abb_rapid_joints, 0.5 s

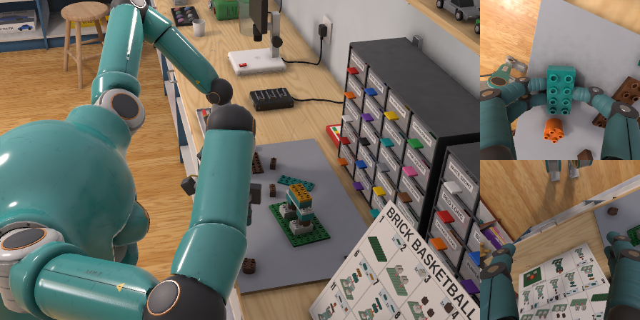R joints 124 63 -60 120 118 -101 6, 366 -102 277, 0 1 -100, 9 100 1, 126, tips 0 -75 146, 12 74 147, -12 74 147. L joints 77 127 -93 126 -85 47 49, 273 500 14, 1 0 -100, 84 55 1, 27, tips 0 22 131, 12 -22 132, -12 -22 131. Torso joints 403. Base. Camera 446 -827 955, -8 82 -57, 100 9 -1
T_ROB_R: MoveAbsJ [123.7,62.7,-59.9,120.0,117.7,-101.2,5.6], vmax, fine, tool0;
T_ROB_R: g_MoveTo 126.1;
T_ROB_R: Set_thumb [0.0,-74.9,145.6];
T_ROB_R: Set_index [11.5,73.6,146.7];
T_ROB_R: Set_middle [-11.5,73.6,146.7];
T_ROB_L: MoveAbsJ [77.1,126.7,-92.7,126.4,-85.2,47.1,49.3], vmax, fine, tool0;
T_ROB_L: g_MoveTo 27.2;
T_ROB_L: Set_thumb [0.0,22.4,130.5];
T_ROB_L: Set_index [11.5,-21.9,131.5];
T_ROB_L: Set_middle [-11.5,-22.0,131.3];
Set_torso [403.0];
Set_base [0.0,0.0,0.0];

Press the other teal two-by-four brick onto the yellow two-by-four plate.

T_ROB_R: MoveAbsJ [123.7,62.8,-59.8,120.0,117.7,-101.2,5.6], vmax, fine, tool0;
T_ROB_L: MoveAbsJ [78.0,128.3,-90.4,127.2,-83.1,50.0,48.6], vmax, fine, tool0;
T_ROB_L: g_MoveTo 11.5;
T_ROB_L: Set_thumb [0.0,6.1,121.3];
T_ROB_L: Set_index [11.5,-7.4,124.6];
T_ROB_L: Set_middle [-11.5,-8.5,124.4];
